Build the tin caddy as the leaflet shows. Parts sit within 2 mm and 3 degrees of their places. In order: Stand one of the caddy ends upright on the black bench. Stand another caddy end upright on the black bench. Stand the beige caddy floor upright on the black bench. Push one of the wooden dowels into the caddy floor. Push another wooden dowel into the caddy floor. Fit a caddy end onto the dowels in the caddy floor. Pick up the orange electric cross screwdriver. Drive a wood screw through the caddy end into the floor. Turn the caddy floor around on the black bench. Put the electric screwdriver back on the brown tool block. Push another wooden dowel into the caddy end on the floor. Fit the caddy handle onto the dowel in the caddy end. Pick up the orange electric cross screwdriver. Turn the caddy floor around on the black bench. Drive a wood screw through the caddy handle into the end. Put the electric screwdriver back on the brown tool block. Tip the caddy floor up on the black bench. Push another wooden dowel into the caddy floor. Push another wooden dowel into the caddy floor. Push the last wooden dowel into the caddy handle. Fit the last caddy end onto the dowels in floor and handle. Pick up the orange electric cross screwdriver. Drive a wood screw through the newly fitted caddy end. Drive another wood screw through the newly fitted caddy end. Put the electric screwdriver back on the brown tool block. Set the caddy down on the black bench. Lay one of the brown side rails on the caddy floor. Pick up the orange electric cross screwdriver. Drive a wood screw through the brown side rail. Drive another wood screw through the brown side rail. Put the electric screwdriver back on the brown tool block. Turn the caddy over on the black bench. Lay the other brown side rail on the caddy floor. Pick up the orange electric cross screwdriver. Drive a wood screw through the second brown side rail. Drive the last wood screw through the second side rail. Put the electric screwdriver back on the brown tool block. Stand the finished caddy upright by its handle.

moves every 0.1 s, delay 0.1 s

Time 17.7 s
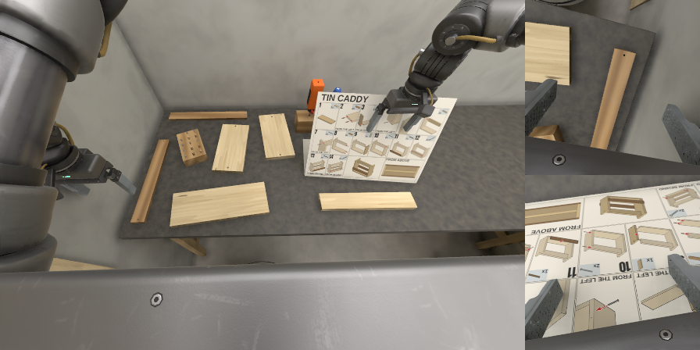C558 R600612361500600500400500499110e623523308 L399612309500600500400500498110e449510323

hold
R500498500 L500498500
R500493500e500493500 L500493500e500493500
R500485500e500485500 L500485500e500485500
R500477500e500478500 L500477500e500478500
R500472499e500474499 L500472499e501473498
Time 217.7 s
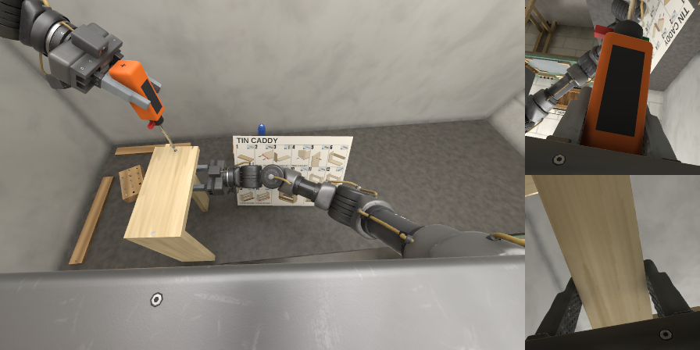C558 R435634332400500499501500400060e558621301 L445560335575565488515500599042e355527290

hold
hold
L500507501
hold
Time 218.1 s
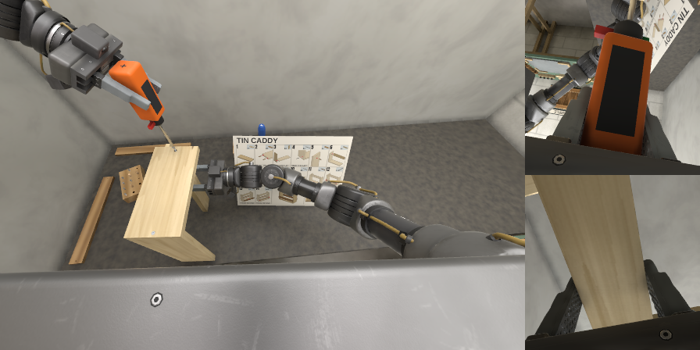C558 R435634332400500499501500400060e558621301 L445560335575565488515500599042e355527290

L500508501
hold
hold
hold
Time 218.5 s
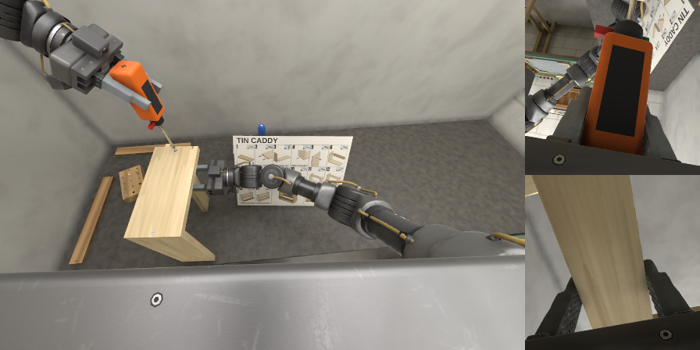C558 R435634332400500499501500400060e558621301 L445561335575565488515500599042e355527290

L500508501
hold
L500508500
hold
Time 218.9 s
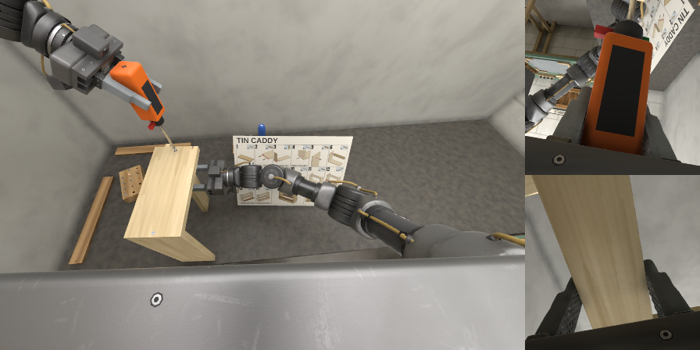C558 R435634332400500499501500400060e558621301 L445561335575565488515500599042e355528290

L500509500
hold
L500509501
hold
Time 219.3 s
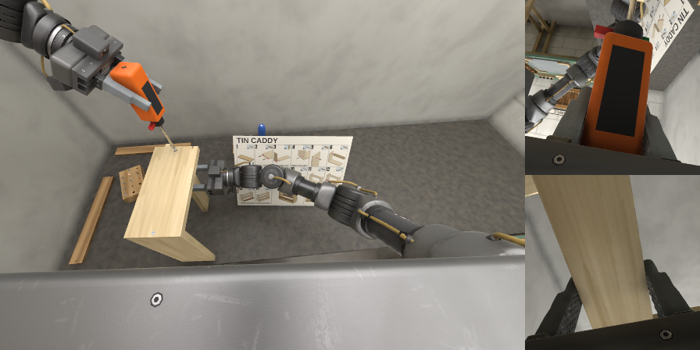C558 R435634332400500499501500400060e558621301 L445561335575565489515500599042e355528290

hold
L500509501
hold
L500509500
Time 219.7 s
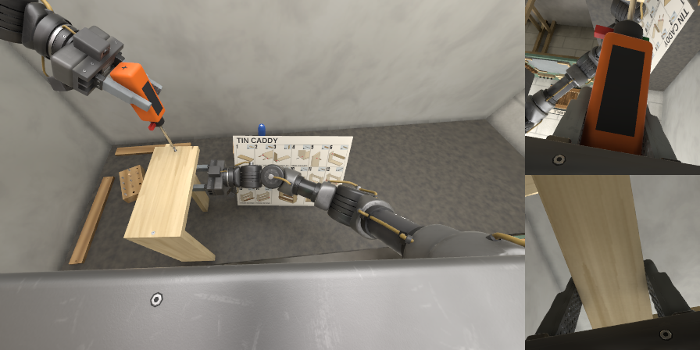C558 R435634332400500499501500400060e558621301 L445561335575565488515500599042e355528290

hold
L500510501
hold
hold
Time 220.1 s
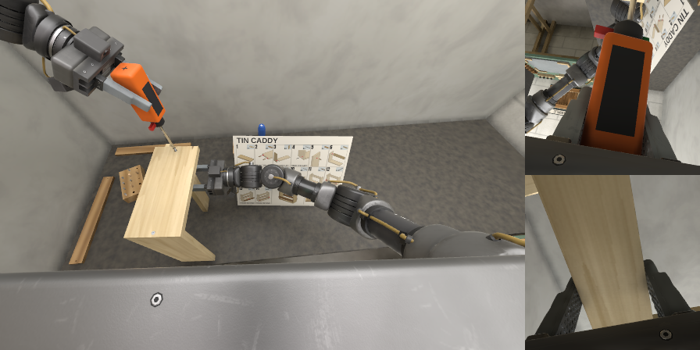C558 R435634333400500499501500400060e558621301 L445561335575565489515500599042e355528290

R500500500500498500500 L501510500
hold
L500510500
L500510501
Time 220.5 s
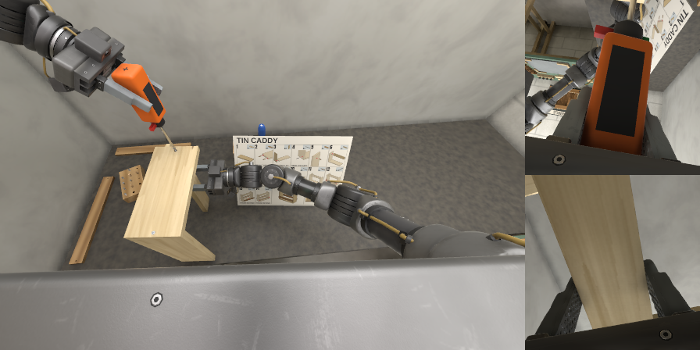C558 R435634333400500499501500400060e558621301 L445562335575565489515500599042e355528290

L500510501
hold
L500510501
hold
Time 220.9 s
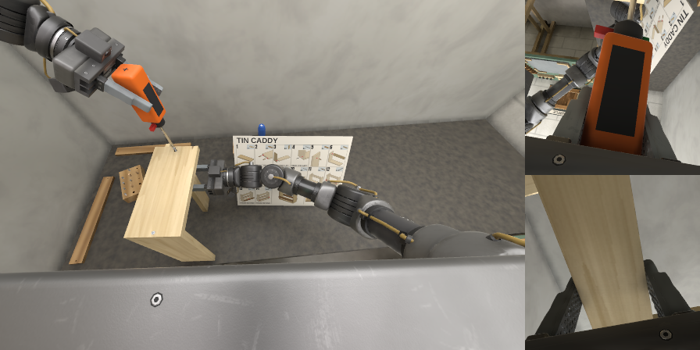C558 R435634333400500499501500400060e558621301 L445562335575565489515500599042e355528290

L500511501
hold
hold
hold
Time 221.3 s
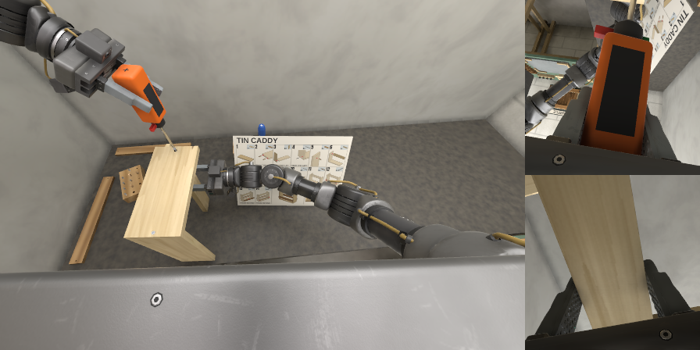C558 R435634333400500499501500400060e558621301 L445562335575565489515500599042e355528290

L500511500
hold
L500511501
L501511501
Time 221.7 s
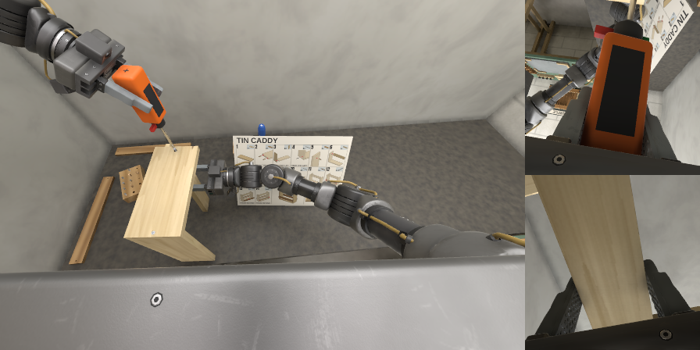C558 R435634333400500499501500400060e558621301 L445562335575565489515500599042e355529290

L501511501
hold
L500511500
hold
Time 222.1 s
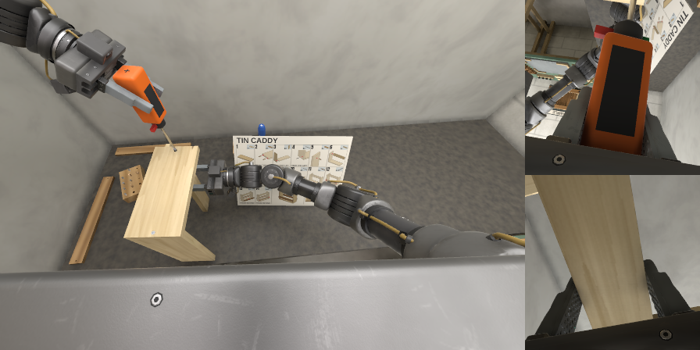C558 R435634333400500499501500400060e558621301 L445563335575565489515500599042e355529290

hold
hold
hold
hold
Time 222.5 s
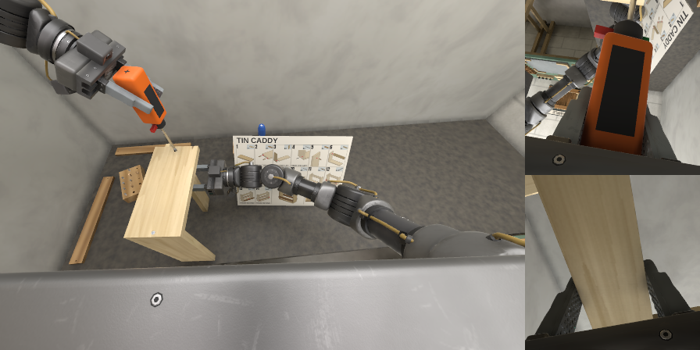C558 R435634333400500499501500400060e558621301 L445563335575565489515500599042e355529290

L500510501
hold
hold
hold
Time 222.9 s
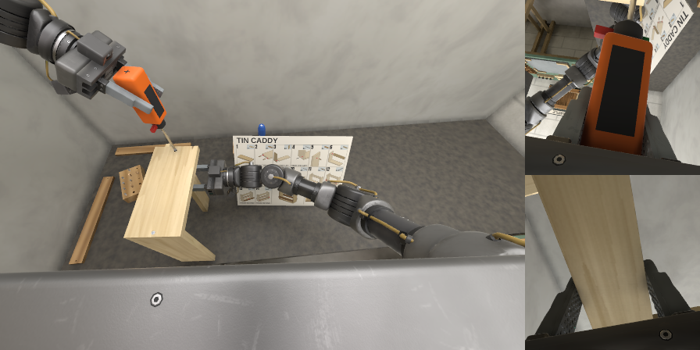C558 R435634333400500499501500400060e558621301 L445563335575565489515500599042e355529290

L500510500
L500511500
hold
hold
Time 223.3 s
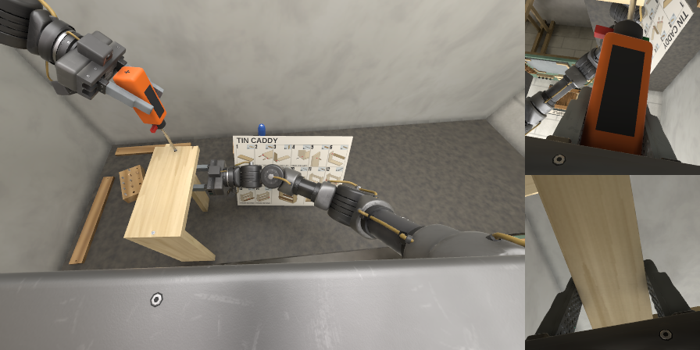C558 R435634333400500499501500400060e558621301 L445563335575565489515500599042e355529290

hold
L500511501
hold
L500512501
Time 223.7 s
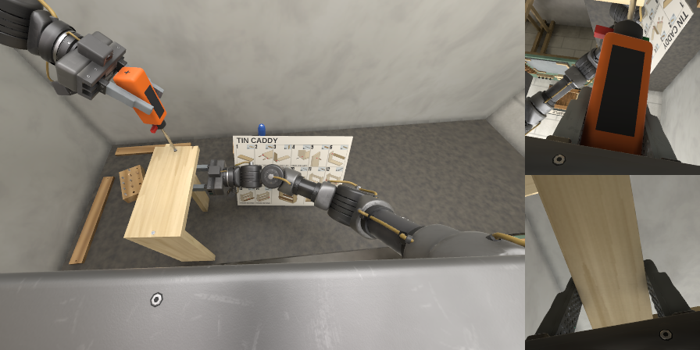C558 R435634333400500499501500400060e558621301 L445563335575565489515500599042e355529290

hold
hold
hold
L501512500
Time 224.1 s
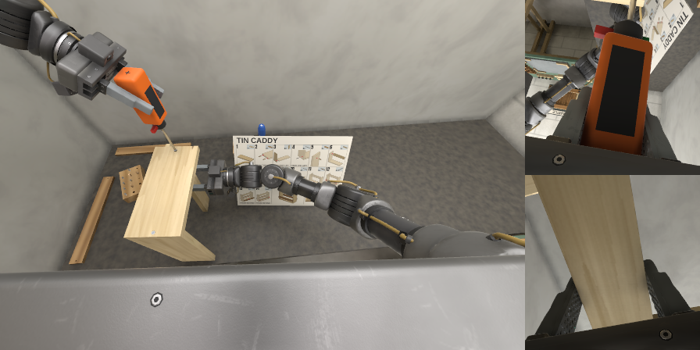C558 R435634333400500499501500400060e558621301 L445563335575565489515500599042e355529290

hold
L500512500
L500512501
L500512501
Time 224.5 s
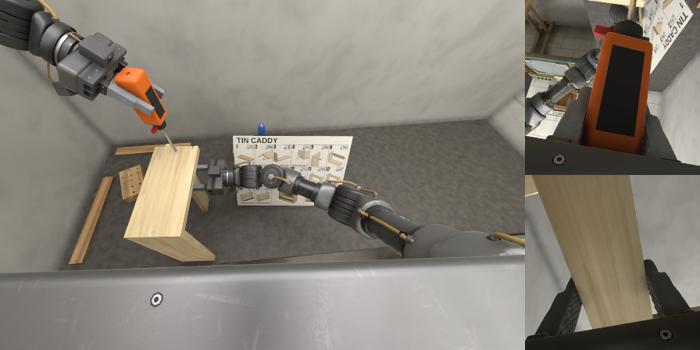C558 R435634333400500499501500400060e558621301 L445564335575565489515500599042e355529290

hold
L500513501
hold
hold
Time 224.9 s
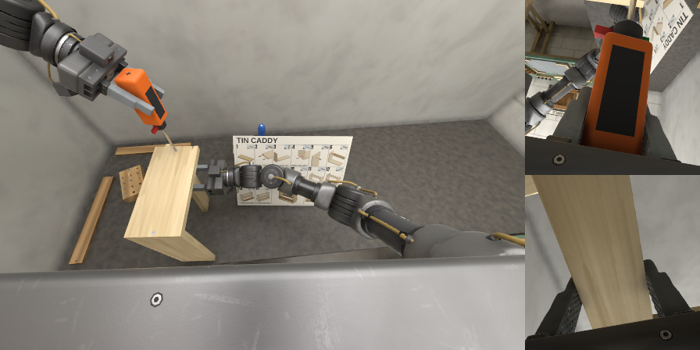C558 R435634333400500499501500400060e558621301 L445564335575565489514500599042e355529290

hold
L500513500
hold
hold
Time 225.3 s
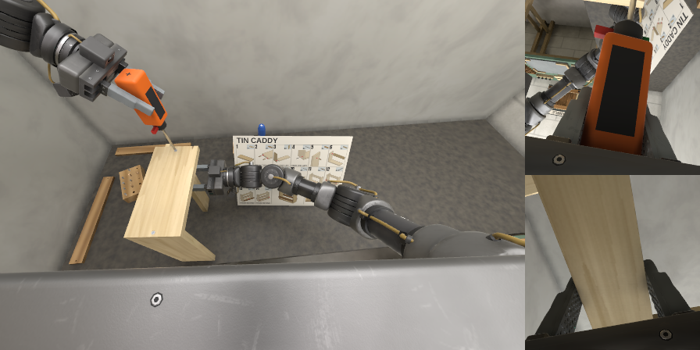C558 R435634333400500499501500400060e558621301 L445564335575565489514499599042e354530290

L500512501499502501500
hold
hold
hold
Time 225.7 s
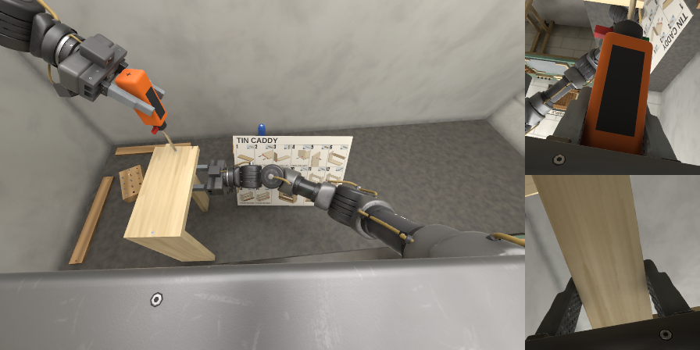C558 R435634333400500499501500400060e558621301 L445564335575565489514500599042e355530290

L500513500
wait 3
R500500500500498500524
hold
hold
